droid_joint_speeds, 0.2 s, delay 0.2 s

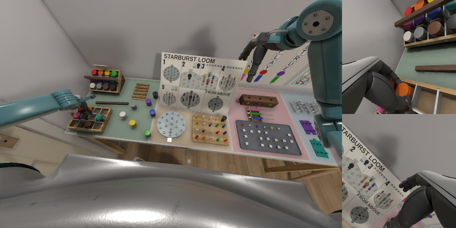R joints 60 37 -31 119 43 -110 44, 495 -222 331, 0 0 -100, 100 0 0, 96, tips 15 -12 123, 21 106 124, 4 106 125. L joints 30 76 -58 101 27 -61 99, 411 522 50, 0 0 -100, -61 -79 0, 17, tips 15 -25 124, 15 -70 125, 7 -45 65. Torso joints 365. Base. Camera 115 8 604, 49 6 -87, 11 -99 0

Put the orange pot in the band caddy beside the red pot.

[0.00, 0.00, 0.00, 0.00, 0.00, 0.00, 0.00, 0.00, 0.000, 0.000, 0.000, 0.000, 0.000, 0.000, 0.000, 0.000, 0.000, 0.00, 0.00, 0.00, 0.00, 0.00, 0.00, 0.00, 0.73, 0.000, 0.016, 0.000, 0.000, -0.014, 0.000, 0.000, 0.000, 0.014, 0.000, 0.000, 0.000, 0.00]
